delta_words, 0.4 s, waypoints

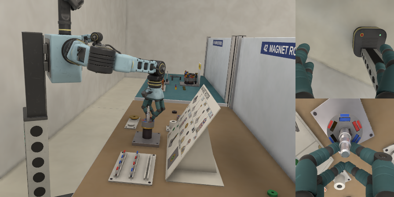R 42 352 1144, 0 100 0, -82 0 57, 10, tips 19 -13 131, 19 13 131, -19 6 127, -19 -6 127. L -344 238 1786, 0 100 0, 43 0 -90, 112, tips 19 66 131, 19 -66 131, -19 -66 131, -19 66 131. Base. Camera 1314, 1 23 97, 100 -5 0

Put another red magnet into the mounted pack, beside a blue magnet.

R down 1 close 3t500499500i500501500m500501500r500499500 L right 0 B500500500
